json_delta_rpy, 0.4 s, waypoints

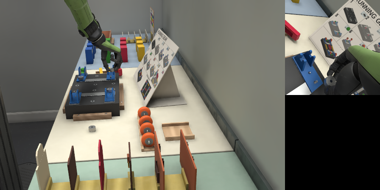R 236 -504 119, -7 -2 -100, 78 -63 -4, 19, tips 15 28 124, 24 63 125, 7 62 125, -10 43 56. Base. Camera -987 -1122 566, 86 33 -39, 35 -94 -3

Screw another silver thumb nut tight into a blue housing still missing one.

{"arm": {"position": {"x": 10.6, "y": 13.4, "z": -18.6}, "rotation": {"roll": 1.9, "pitch": -2.7, "yaw": 3.5}, "grip": 0.05, "thumb": {"thumb_x": 0.1, "thumb_y": 8.3, "thumb_z": -2.0}, "index": {"index_x": -0.6, "index_y": -3.4, "index_z": -1.0}, "middle": {"middle_x": -0.3, "middle_y": -4.2, "middle_z": -1.7}, "ring": {"ring_x": 0.0, "ring_y": -0.2, "ring_z": 0.6}}, "base": {"forward": 0.3, "left": 0.0, "turn_left": 0.0}}
